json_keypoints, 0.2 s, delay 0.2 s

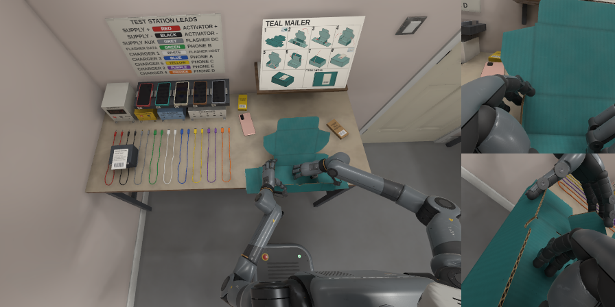R 537 -51 839, 2 0 -100, 10 100 0, 70, tips 16 4 124, 28 90 125, 6 90 125, -16 90 121. L 539 82 885, 31 -64 -71, -94 -30 -15, 96, tips 17 28 115, 31 -119 115, 6 -121 116, -19 -121 113. Base. Camera 191 300 1940, 41 2 -91, -2 -100 -3
{"right": {"points": [534.1, -51.6, 958.7, 532.2, -95.9, 838.5, 540.9, -6.6, 838.9], "thumb": [16.1, 3.6, 124.0], "index": [27.5, 90.0, 124.8], "middle": [5.6, 89.7, 124.5], "ring": [-16.5, 90.2, 120.7]}, "left": {"points": [501.8, 158.0, 969.7, 484.5, 64.3, 876.4, 593.9, 99.1, 893.3], "thumb": [17.0, 27.7, 115.0], "index": [30.6, -119.3, 115.1], "middle": [5.6, -121.2, 116.1], "ring": [-19.4, -120.5, 112.7]}, "base": [0.0, 0.0, 0.000]}

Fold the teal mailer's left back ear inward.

{"right": {"points": [534.4, -53.3, 951.7, 532.0, -96.8, 831.6, 540.6, -9.1, 832.0], "thumb": [15.8, 5.6, 124.5], "index": [27.4, 90.3, 124.8], "middle": [5.6, 90.1, 124.5], "ring": [-16.8, 89.6, 120.7]}, "left": {"points": [498.1, 155.1, 960.6, 481.0, 61.5, 867.2, 590.3, 96.6, 884.2], "thumb": [16.8, 27.1, 115.2], "index": [30.4, -119.9, 115.2], "middle": [5.6, -121.0, 116.3], "ring": [-19.4, -118.5, 113.7]}}
